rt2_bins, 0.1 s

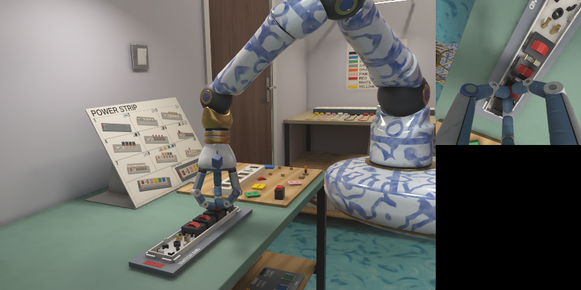R 415 294 43, -5 15 -99, 100 -2 -5, 8, tips 0 -6 131, 14 7 132, -14 6 132. Base. Camera 10 1021 348, 47 -86 -19, -88 -47 -4

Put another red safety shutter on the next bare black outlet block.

0 128 128 127 128 128 128 255 128 128 128 128 128 128 128 128 128 128 128 128
